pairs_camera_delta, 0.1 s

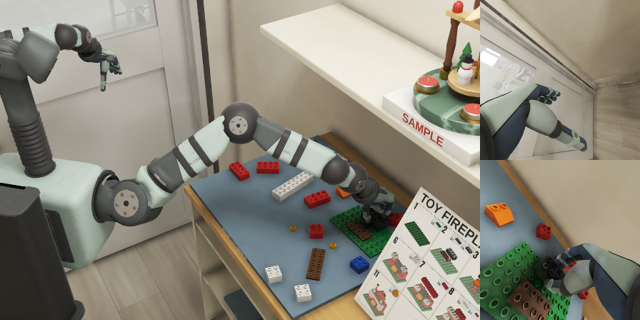R 337 140 1466, 5 80 60, 86 -34 37, 26, tips 13 19 105, 20 58 105, 5 58 105, -8 36 47. L -374 -233 1707, 5 80 60, -28 59 -76, 81, tips 13 10 103, 18 -89 104, 3 -89 105, -11 -90 102. Base. Camera 1063, -5 -79 -61

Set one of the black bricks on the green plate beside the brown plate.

R: position x=+0 y=+1 z=+0 rotation rx=+0.0 ry=-0.4 rz=-0.2 grip=-14 thumb thumb_x=+1 thumb_y=+19 thumb_z=-5 index index_x=-1 index_y=-9 index_z=-2 middle middle_x=-1 middle_y=-10 middle_z=-3 ring ring_x=+0 ring_y=+0 ring_z=+0 | L: position x=+0 y=+0 z=-1 rotation rx=+0.0 ry=-0.1 rz=+0.1 | base forward=+0 left=+0 turn_left=+0.0
